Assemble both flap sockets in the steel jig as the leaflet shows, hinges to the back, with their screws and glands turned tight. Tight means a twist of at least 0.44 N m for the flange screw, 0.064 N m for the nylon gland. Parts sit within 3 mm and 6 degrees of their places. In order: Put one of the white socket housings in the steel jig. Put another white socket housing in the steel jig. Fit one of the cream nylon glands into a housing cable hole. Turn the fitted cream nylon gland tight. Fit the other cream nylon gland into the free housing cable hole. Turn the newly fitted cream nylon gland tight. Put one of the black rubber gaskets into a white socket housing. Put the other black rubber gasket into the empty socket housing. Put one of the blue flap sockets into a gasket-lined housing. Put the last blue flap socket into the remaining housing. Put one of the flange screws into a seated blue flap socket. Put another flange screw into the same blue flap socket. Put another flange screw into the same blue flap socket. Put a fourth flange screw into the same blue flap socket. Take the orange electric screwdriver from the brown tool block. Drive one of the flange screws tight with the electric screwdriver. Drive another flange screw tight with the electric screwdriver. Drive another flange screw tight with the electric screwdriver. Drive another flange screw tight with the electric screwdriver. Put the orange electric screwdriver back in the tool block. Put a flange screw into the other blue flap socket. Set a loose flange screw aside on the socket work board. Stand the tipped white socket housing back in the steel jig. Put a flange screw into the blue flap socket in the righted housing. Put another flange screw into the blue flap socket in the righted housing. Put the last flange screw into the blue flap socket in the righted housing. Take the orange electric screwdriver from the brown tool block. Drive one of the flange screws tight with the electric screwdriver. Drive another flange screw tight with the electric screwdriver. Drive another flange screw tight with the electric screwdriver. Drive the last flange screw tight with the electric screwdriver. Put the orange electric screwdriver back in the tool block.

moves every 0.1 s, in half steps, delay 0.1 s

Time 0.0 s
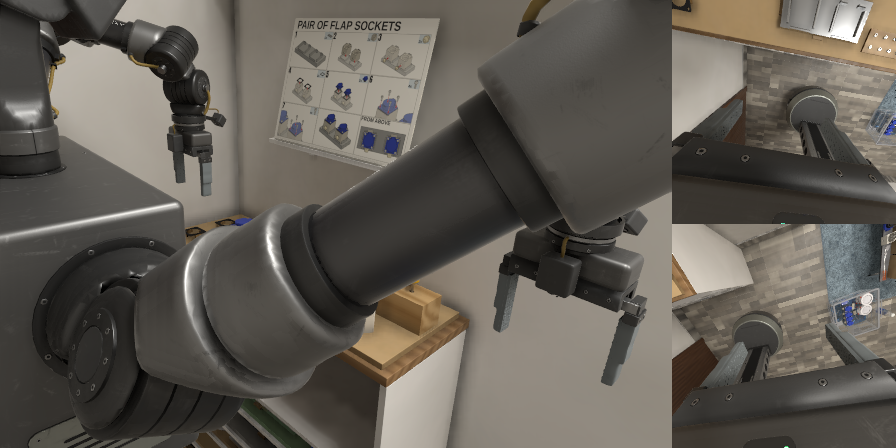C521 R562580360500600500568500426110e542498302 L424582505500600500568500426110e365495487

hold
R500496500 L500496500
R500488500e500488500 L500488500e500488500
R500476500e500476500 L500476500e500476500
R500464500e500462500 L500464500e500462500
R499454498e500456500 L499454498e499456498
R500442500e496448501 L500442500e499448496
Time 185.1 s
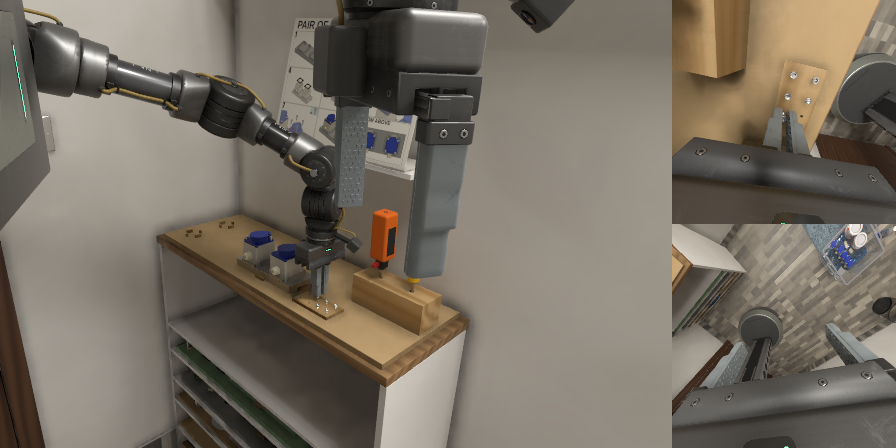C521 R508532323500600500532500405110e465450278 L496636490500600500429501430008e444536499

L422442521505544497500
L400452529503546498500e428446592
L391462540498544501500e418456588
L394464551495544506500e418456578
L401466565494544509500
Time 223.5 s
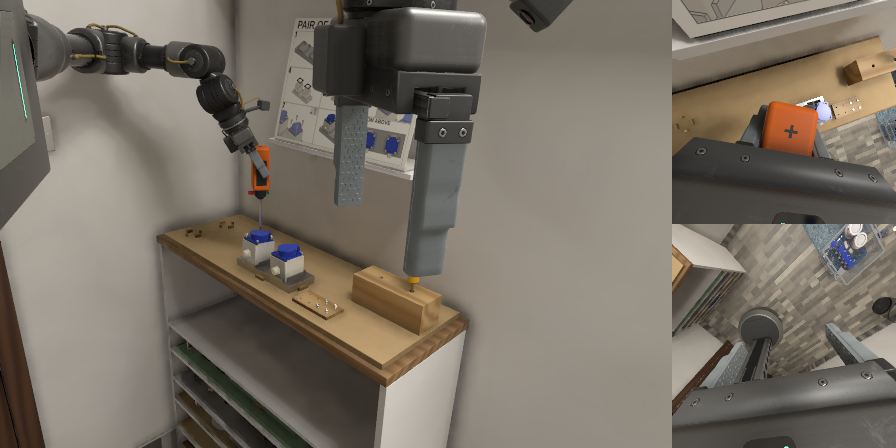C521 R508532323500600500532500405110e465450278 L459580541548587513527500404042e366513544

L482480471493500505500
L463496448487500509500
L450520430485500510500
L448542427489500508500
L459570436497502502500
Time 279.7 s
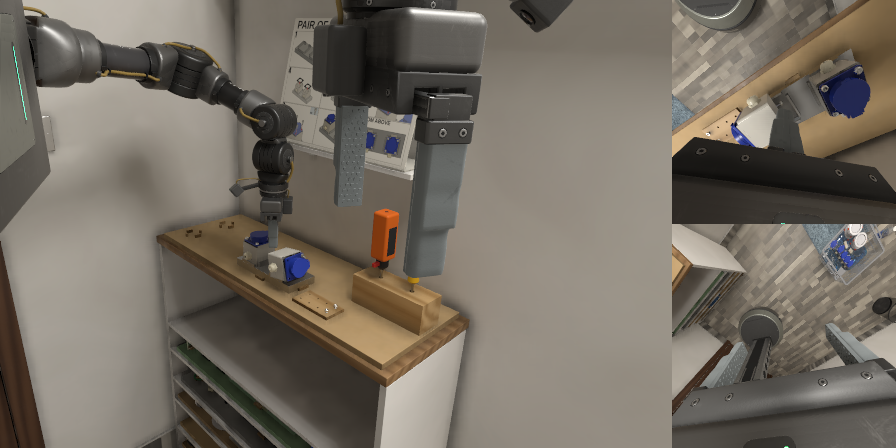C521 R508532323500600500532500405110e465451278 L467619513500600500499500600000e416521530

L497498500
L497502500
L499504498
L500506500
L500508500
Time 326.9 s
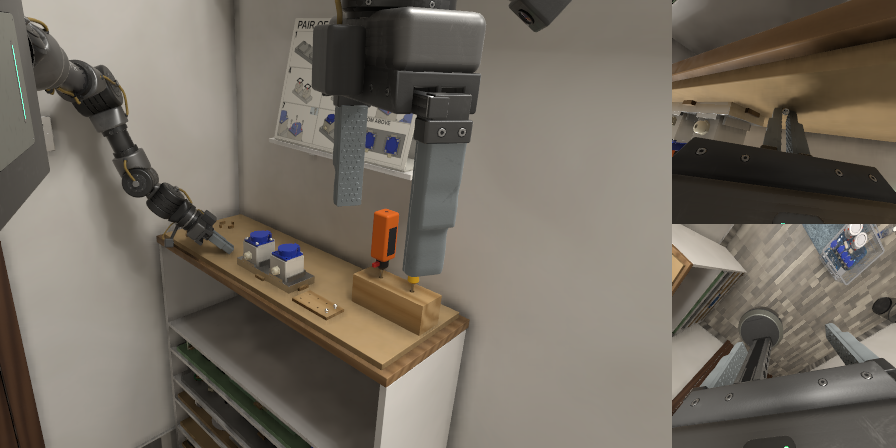C521 R508532323500600500532500405110e465451278 L434640552573567515480500598008e359536540

L498472470491490494500
L497470443480480489500
L497478423464466487500e493496500
L501486421448456485500
L506488425439450487500
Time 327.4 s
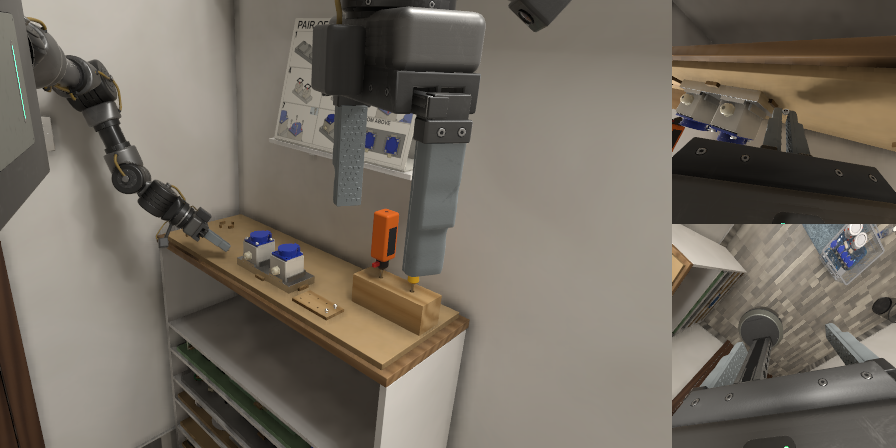C521 R507532323500600500532500405110e465451278 L433634541574565516465518592008e356533541

L511484433438448488500
L517476441439448490500
L525468448439448490500
L532460458439446490500
L539452465438446492500
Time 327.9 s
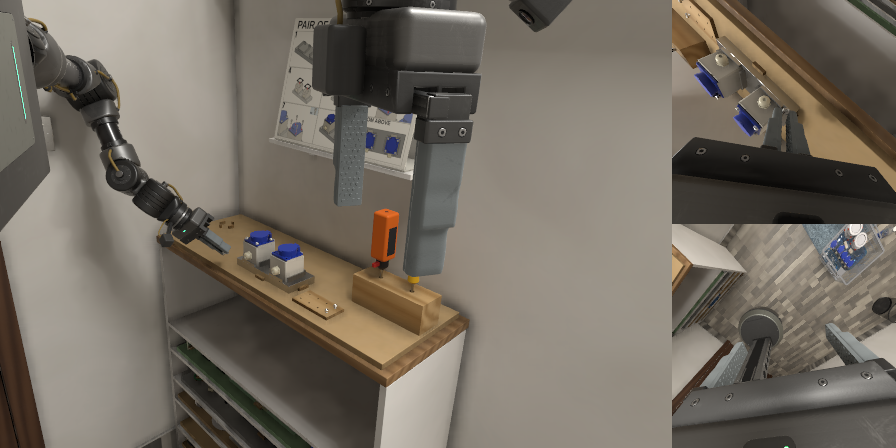C521 R508532323500600500532500405110e465451278 L437629527574566515436560548008e355533541

L546448472438446492500
L550448477439446494500
L551456479439444497500
L551464481440444498500
L551472481440444498500e539488507
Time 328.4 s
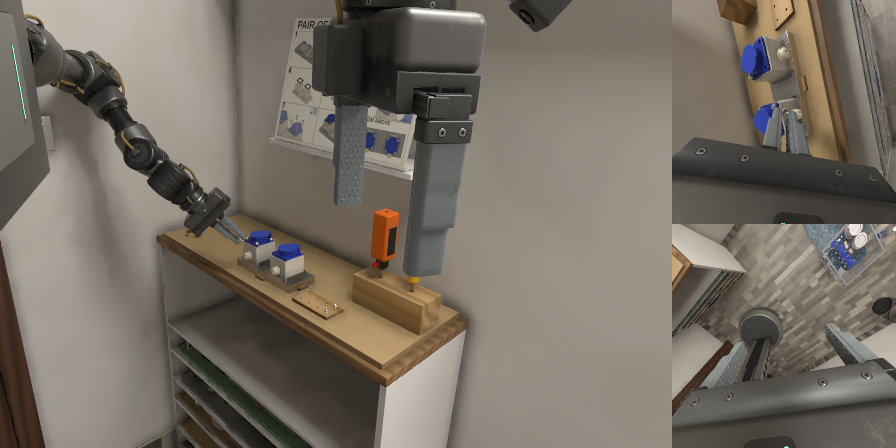C521 R508532323500600500532500405110e465451278 L448617520570570513432571482008e357529542

L551478481440444498500
L552486480440442501500
L551496481440442506500
L547502484440442506500
L541508486441442507500
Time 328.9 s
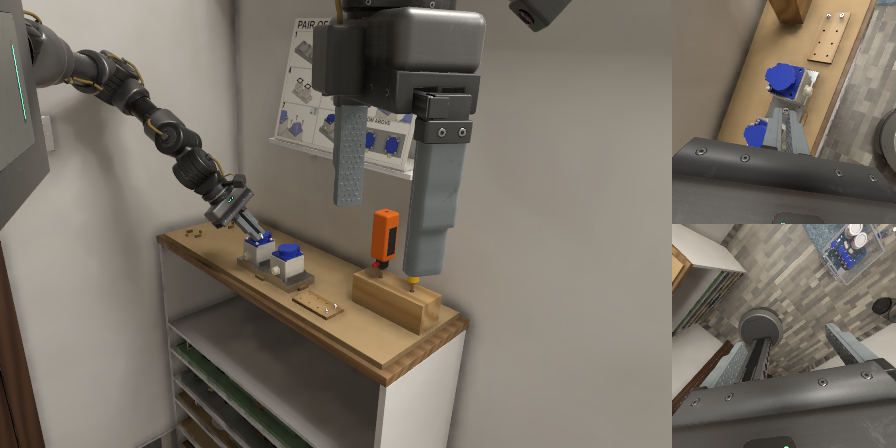C521 R508532323500600500532500405110e465451278 L460614515564577509455546424008e368528542

L531516488444440508500
L525520490447440508500
L514524492455448510500
L507522495467462509500
L502514499480480507500
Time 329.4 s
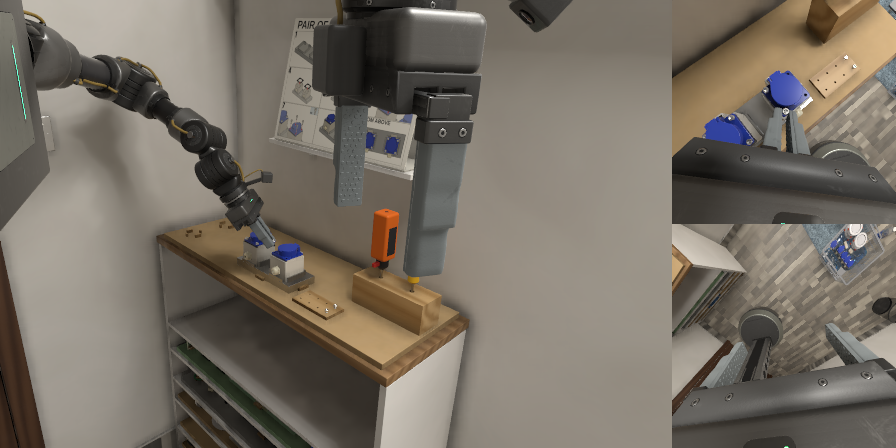C521 R508532323500600500532500405110e465451278 L467618513555583502495506400008e379531541

L500506500492492503500
hold
L499500498
hold
hold
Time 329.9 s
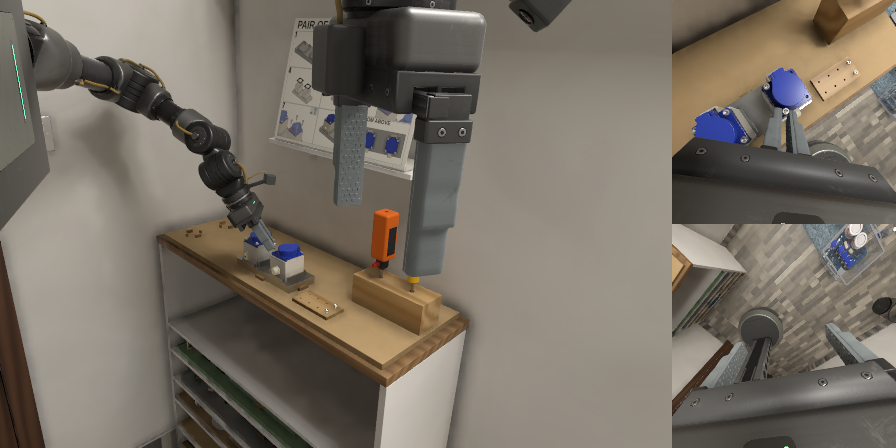C521 R508532323500600500532500405110e465451278 L467619513553584501501500400008e380532541

hold
L498500501
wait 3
L500502500
L500508500
L500510500
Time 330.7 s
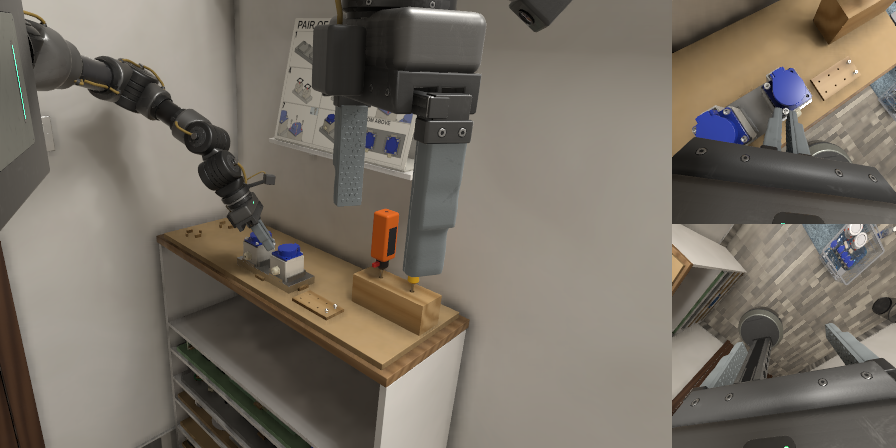C521 R508532323500600500532500405110e465451278 L467620513554584501501500400008e380532541

L499510498
L500506500
L500506500
L500506500
L500506500
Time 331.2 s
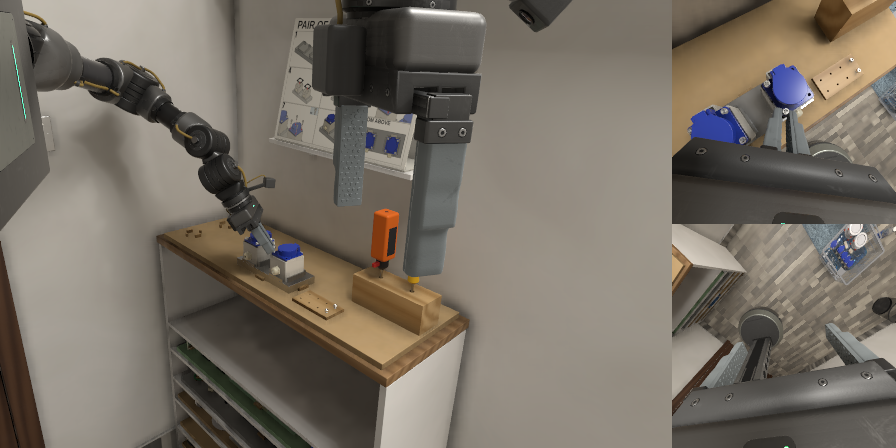C521 R508532323500600500532500405110e465451278 L467622513553584501501500400008e380533540

L500506500
L500504500
L499504498
L500504500
L500500500
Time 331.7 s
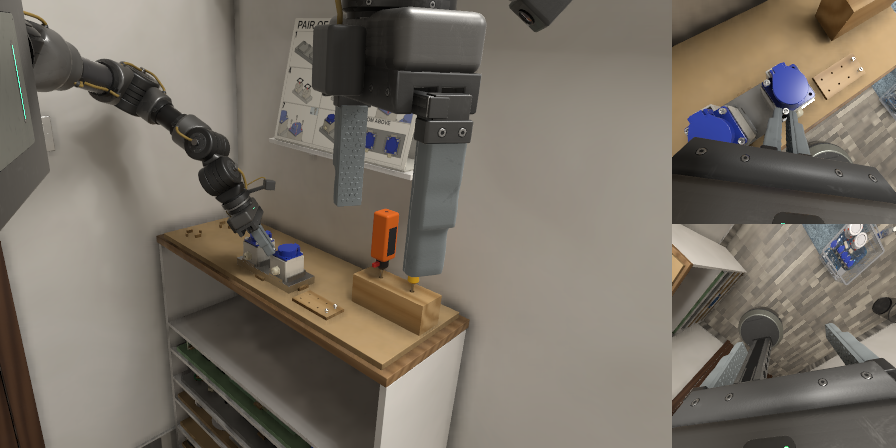C521 R508532323500600500532500405110e465451278 L467623513554584501501500400008e381534540

hold
hold
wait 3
L500500500500500500510
L500500500499500498507
hold
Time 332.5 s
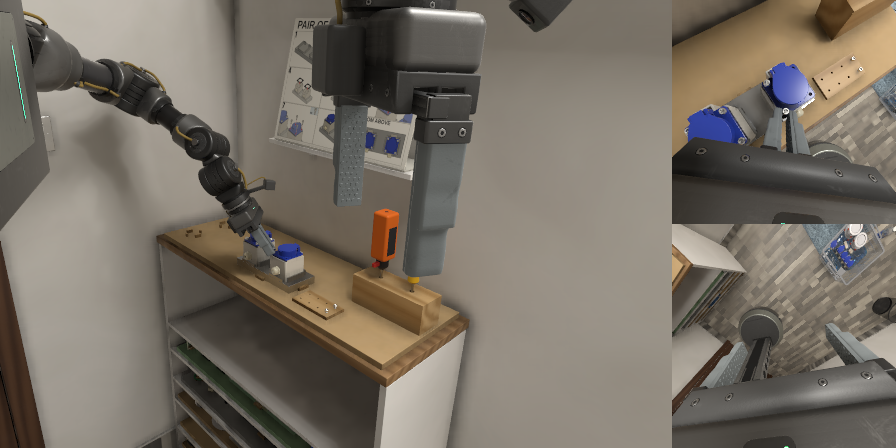C521 R508532323500600500532500405110e465451278 L467623513554584501501500400009e381534540

L500500500500500500500
hold
hold
hold
L499494498
L499484498
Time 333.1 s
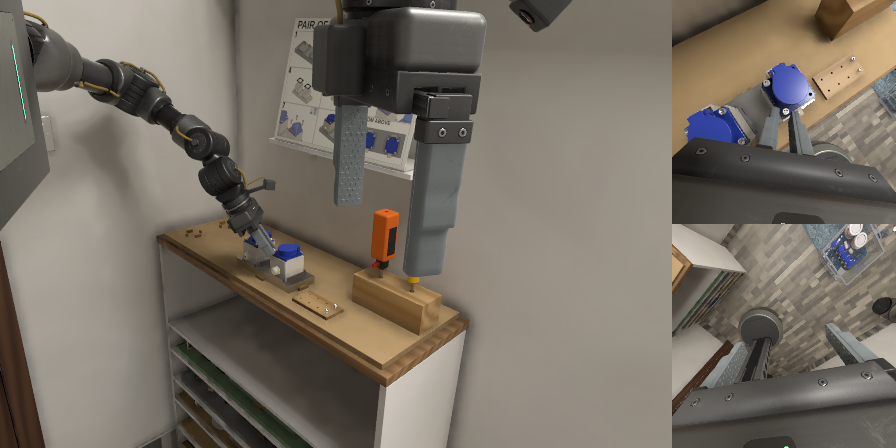C521 R508532323500600500532500405110e465451278 L467623513554584501501500400015e381534540

L500474500
L501468502
L503466480502504503500
L506466449506512508500
L517488417510522515500
